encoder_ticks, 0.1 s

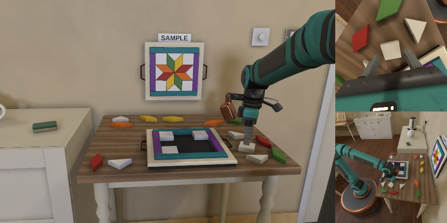R joints 24 -6 118 0 68 -66, 524 -209 48, 0 0 -100, -67 74 0, 70. Base. Camera -121 414 424, 86 -39 -31, -41 -91 1
2325,1977,3393,2049,2820,1292,70,0,0,2048

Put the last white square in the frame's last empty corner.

2325,1977,3400,2048,2812,1292,70,0,0,2048
